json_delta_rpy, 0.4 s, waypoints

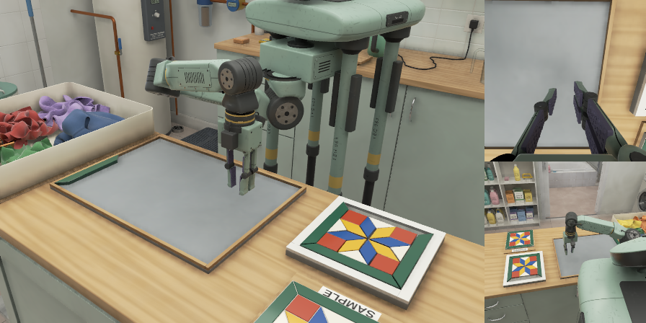R 583 192 75, 0 1 -100, -17 99 0, 30. Base. Camera 1187 822 576, -62 -64 -46, -72 69 1

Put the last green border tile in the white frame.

{"arm": {"position": {"x": 61.5, "y": -135.3, "z": -0.2}, "rotation": {"roll": -0.4, "pitch": 0.1, "yaw": 0.0}}}
